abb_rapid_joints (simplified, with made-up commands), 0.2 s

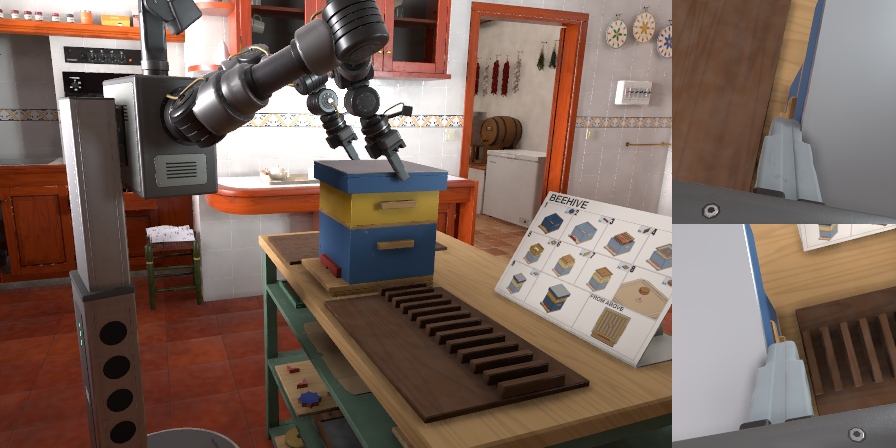R joints 136 53 -131 127 -70 -13 -6, 523 -402 313, 52 -16 -84, -27 -96 1, 0. L joints 116 -13 -106 79 -67 -4 -11, 600 -115 313, 53 -13 -84, -25 -97 -1, 0. Torso joints 824. Base. Camera -302 -1294 470, 56 80 -23, 82 -57 1
T_ROB_R: MoveAbsJ [136.3,52.7,-130.6,127.4,-70.1,-13.1,-6.4], v10, fine, tool0;
T_ROB_R: g_MoveTo 0.0;
T_ROB_L: MoveAbsJ [115.9,-12.8,-106.2,78.7,-66.8,-3.6,-11.3], v10, fine, tool0;
T_ROB_L: g_MoveTo 0.0;
Set_torso [823.8];
Set_base [0.0,0.0,0.0];

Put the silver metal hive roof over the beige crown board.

T_ROB_R: MoveAbsJ [136.0,52.3,-131.2,127.8,-68.6,-13.9,-5.9], v30, fine, tool0;
T_ROB_L: MoveAbsJ [115.3,-13.0,-106.1,79.1,-66.0,-4.4,-10.9], v40, fine, tool0;
